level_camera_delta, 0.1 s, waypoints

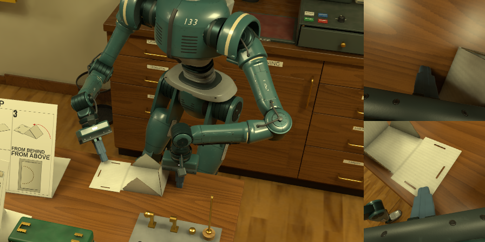R -238 1185 1321, 38 73 -57, -83 -1 -56, 0. L 25 1189 1208, 0 100 1, -98 0 18, 0. Base. Camera 1202, 2 61 79, 100 -3 0

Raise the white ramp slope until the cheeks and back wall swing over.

R500509500502500501500 L478504504500500504500 B501500500
